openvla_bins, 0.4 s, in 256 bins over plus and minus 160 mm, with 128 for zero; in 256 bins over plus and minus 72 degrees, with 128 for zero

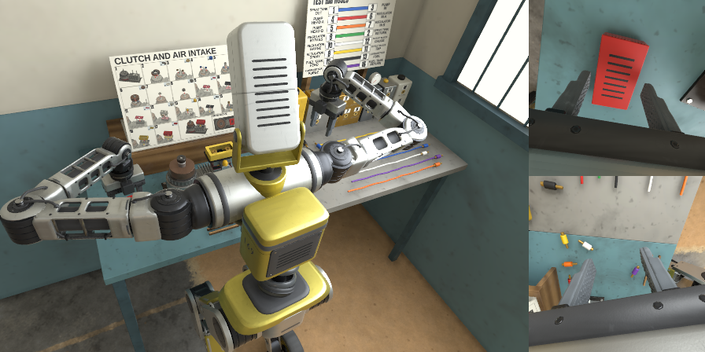R 192 -165 1259, -11 72 69, 69 55 -47, 58. L -420 82 1141, -10 72 68, 81 -34 48, 66. Base. Camera 1696, 10 -72 -68

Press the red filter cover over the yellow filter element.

128 128 128 128 128 128 134 126 146 144 128 128 128 152 128 128 128
